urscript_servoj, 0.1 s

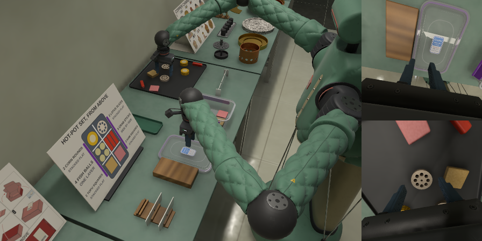R joints 106 37 -121 85 -75 70 -39, 894 -243 871, 0 0 -100, 99 -14 0, 72. L joints 104 69 -101 127 -85 88 49, 602 333 962, 0 -1 -100, -14 -99 1, 31. Torso joints 583. Base. Camera 408 1195 1863, 19 -72 -67, -97 -26 0
servoj([1.8562, 0.6399, -2.1090, 1.4913, -1.3066, 1.2264, -0.6892]) # right
rq_move(87) # right
servoj([1.8233, 1.2027, -1.7652, 2.2169, -1.4780, 1.5415, 0.8622]) # left
rq_move(183) # left
set_torso([0.583])
set_base([0.000, 0.000, 0.0000])

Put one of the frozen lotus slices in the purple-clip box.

servoj([1.8362, 0.6368, -2.1109, 1.4882, -1.3196, 1.2100, -0.6852]) # right
